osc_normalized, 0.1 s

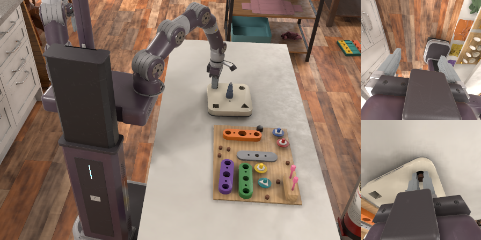R 454 -419 49, 0 0 -100, 100 -7 0, 15. L 435 354 288, 0 0 -100, 0 -100 0, 94. Base. Camera -1220 -594 1219, 75 16 -64, 22 -98 1

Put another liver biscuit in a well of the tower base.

[-0.004, 0.002, -0.001, 0.000, 0.000, 0.000, 0.36, 0.000, 0.000, 0.000, 0.000, 0.000, 0.000, -1.00, 0.000, 0.000, 0.000]
